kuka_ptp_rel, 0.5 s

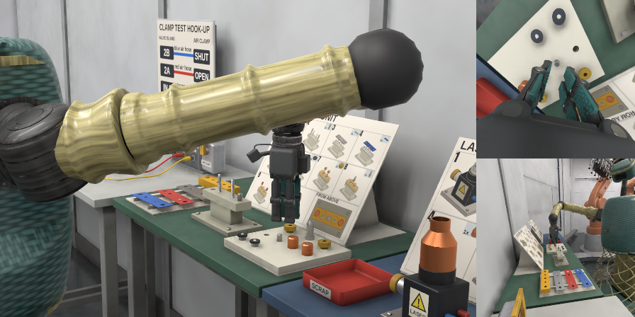R joints 115 50 62 120 100 75 -53, 630 -196 88, 0 0 -100, 89 46 0, 26. Torso joints 575. Camera -411 -1201 520, 65 73 -21, 74 -67 0

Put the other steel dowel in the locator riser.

PTP_REL {A1 1.23, A2 0.24, A3 -1.34, A4 0.91, A5 0.27, A6 -0.74, A7 32.24}
